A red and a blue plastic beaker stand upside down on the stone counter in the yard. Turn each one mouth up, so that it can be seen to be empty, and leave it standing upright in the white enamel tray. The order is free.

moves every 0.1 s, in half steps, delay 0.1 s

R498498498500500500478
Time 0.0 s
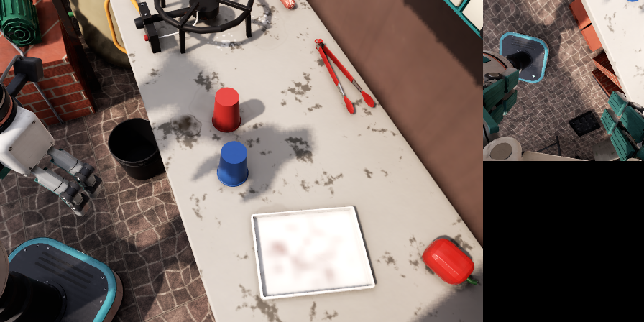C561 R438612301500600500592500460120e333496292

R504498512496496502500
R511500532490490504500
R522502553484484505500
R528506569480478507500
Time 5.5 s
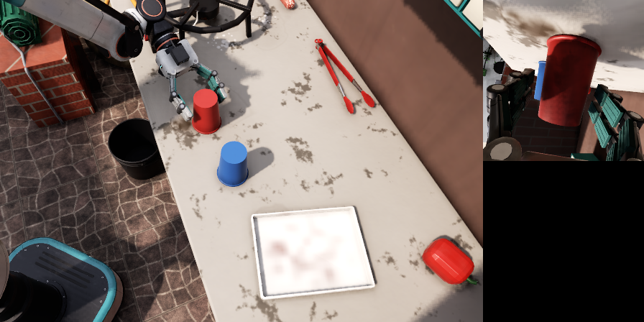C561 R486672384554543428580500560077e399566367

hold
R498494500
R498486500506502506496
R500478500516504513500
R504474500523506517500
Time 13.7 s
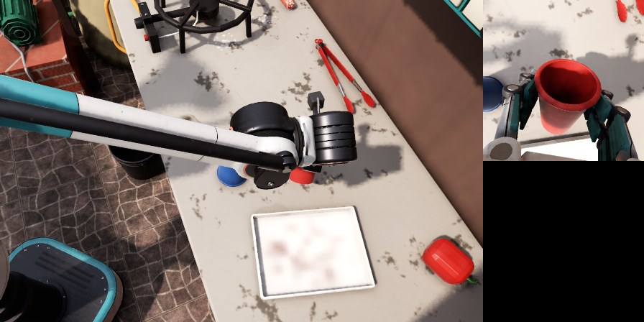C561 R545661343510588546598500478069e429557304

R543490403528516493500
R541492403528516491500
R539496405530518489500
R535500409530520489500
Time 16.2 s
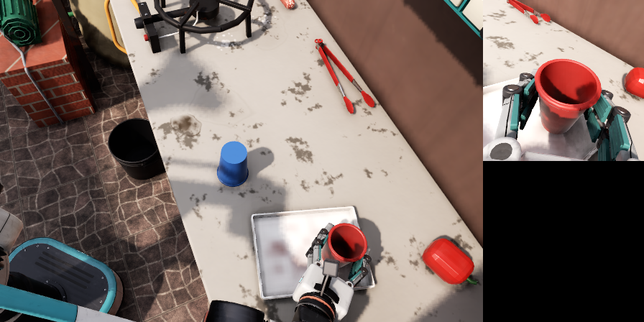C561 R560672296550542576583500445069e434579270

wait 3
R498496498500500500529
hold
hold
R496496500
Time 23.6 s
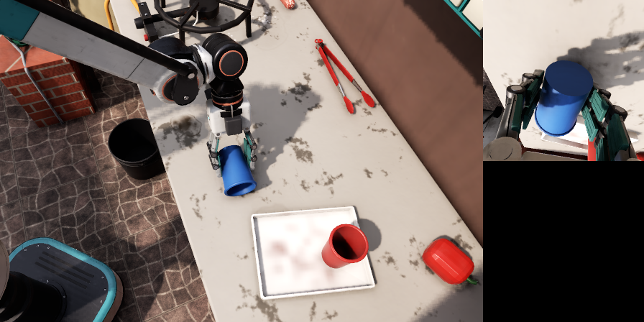C561 R504677347511591459596500527064e416548332

R498510500494498498500
hold
hold
R496498498500500500524
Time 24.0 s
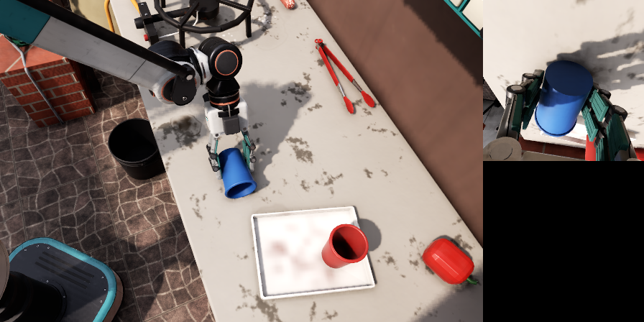C561 R504680347514588454596500528064e416552335

hold
hold
hold
hold
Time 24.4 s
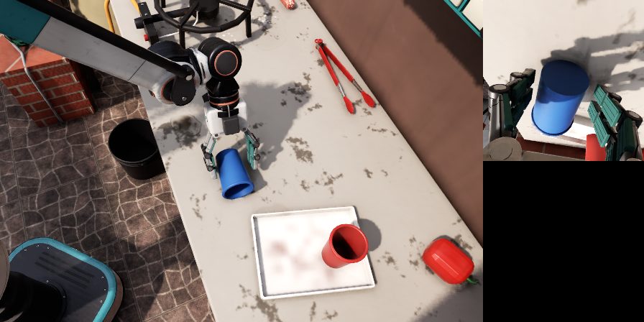C561 R504680347514588454596500529088e416552335

hold
R498496498506500502500
R500494494514500504500
R502490490522500507500
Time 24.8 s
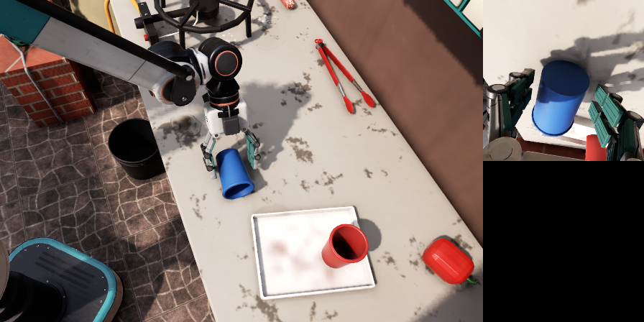C561 R504680347513589456596500529088e416551334

R502490488530500509500
R500492486536500511500
R503494484538500511500
R502496486538500511500
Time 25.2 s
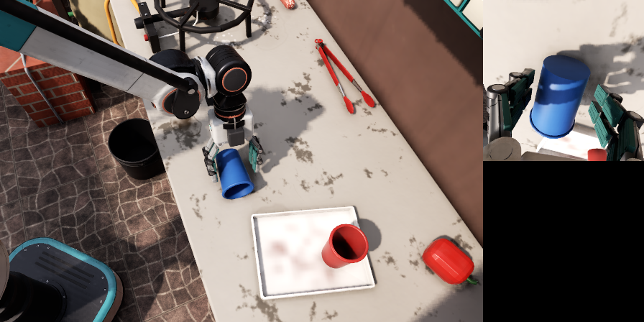C561 R504679344507597475596501529088e417546326

R502498486538500511500
R502498486538500511500
R502498486536500511500
R500500486536500511500
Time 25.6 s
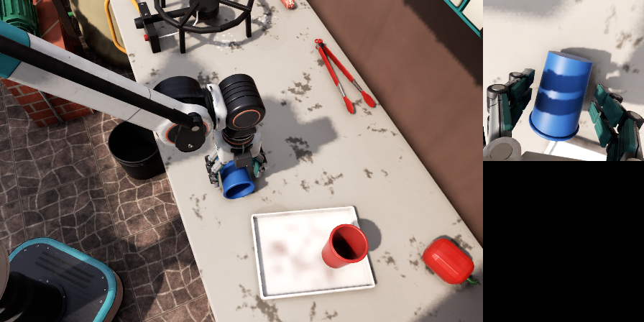C561 R505680341499600502596500529088e419544316

R500502486538500511500
R502502486534502511500
R502500488526502509500
R500500494516500505500
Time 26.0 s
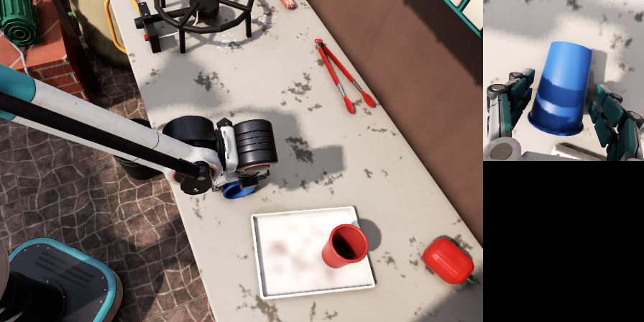C561 R506680339491596528596500528088e423548307

hold
hold
hold
hold
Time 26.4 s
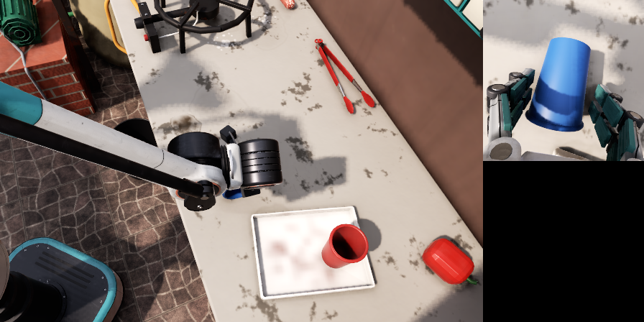C561 R507681338490593535596500528088e425549304

hold
hold
hold
hold
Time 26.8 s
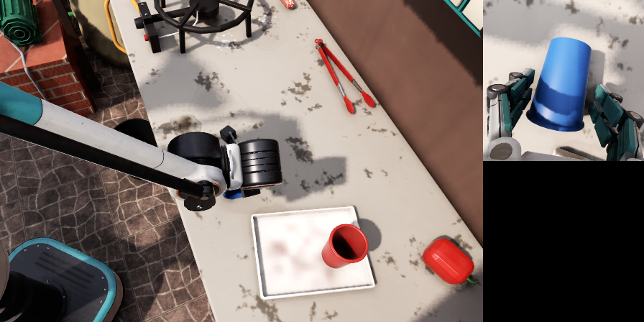C561 R507681338490593535596500528088e425549304

hold
R496496498500500500478
hold
hold
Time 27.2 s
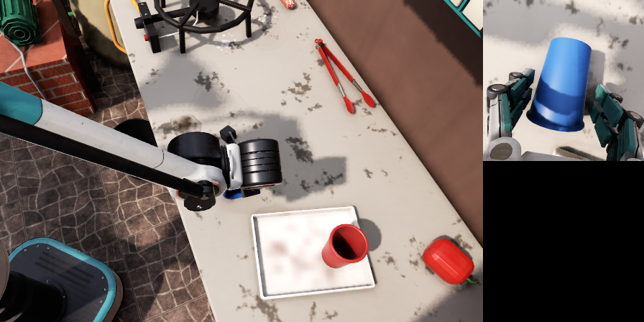C561 R506681338490593535596500528088e425549304

R498496500
hold
hold
R498496498
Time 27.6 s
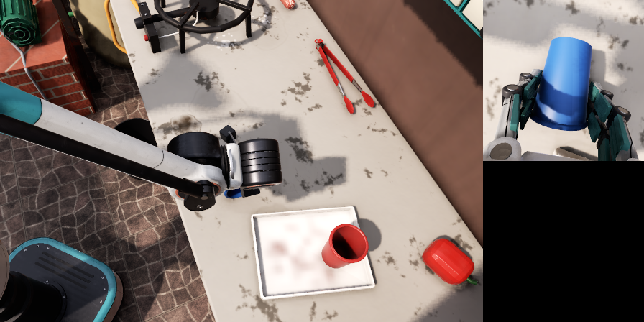C561 R506681338489593535596500528069e425549304

R500488496494498498496
R502476492486496494500
R504468488476494491500
R507464482468492489500
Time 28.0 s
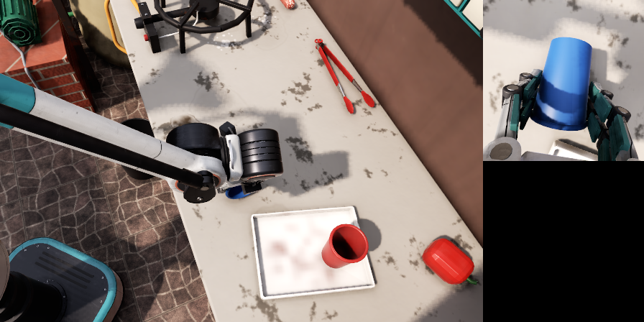C561 R507678337491596528595500530069e423547305

R513464476466492487500
R515462470466492485500
R517464467466492485500
R521464463466492485500
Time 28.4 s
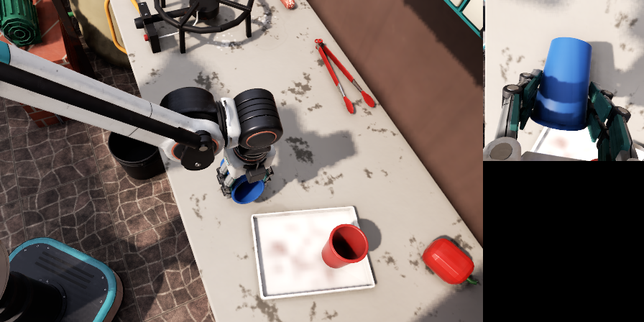C561 R510671331499600503593500536069e418541309

R523468459466492485500
R523470457466492485500
R524470455467492483500
R524472453467492483500
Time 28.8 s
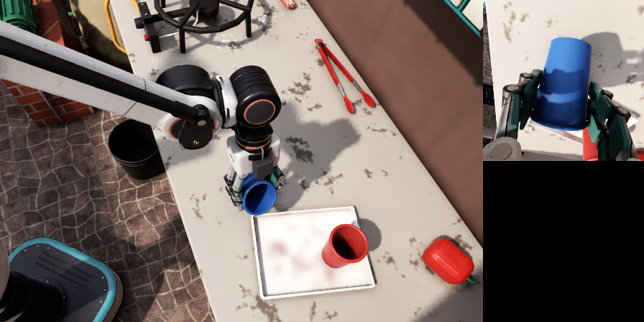C561 R515664322510597478591500542069e416538312

R526476453467490483500
R526480453467490483500
R526484453469492481500
R524488455469492479500
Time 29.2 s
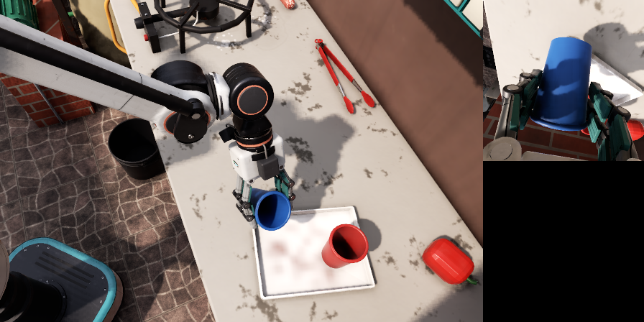C561 R521660312523587457588500548069e415538314

R521492457469492479500
R521496459469492479500
R519502463469492479500
R515506468469492479500
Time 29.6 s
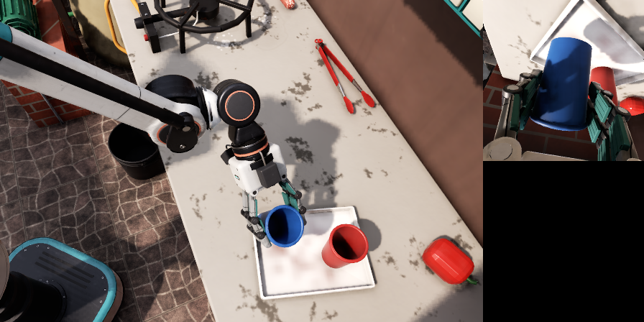C561 R526660302538570440585500553069e417541316

R513512474469492479500
R511518478471492479500
R507522484477494483500
R502522490482496487500
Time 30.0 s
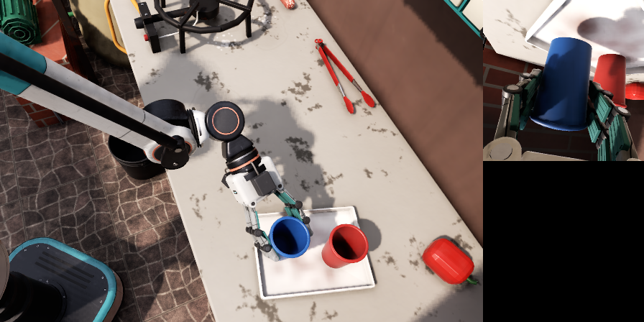C561 R530663297551549429581500559069e422550319

R498514494490498492500
hold
hold
hold
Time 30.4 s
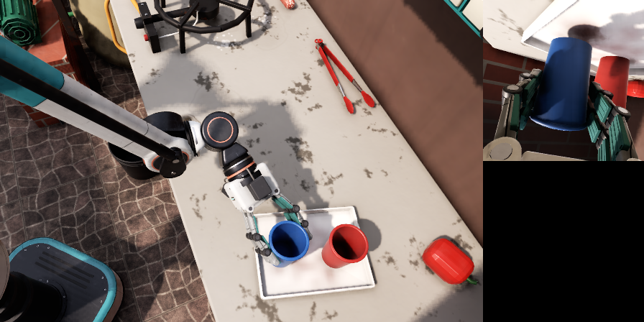C561 R530666296554542427580500560069e425556320

hold
R498506498
R498516498
R498518498
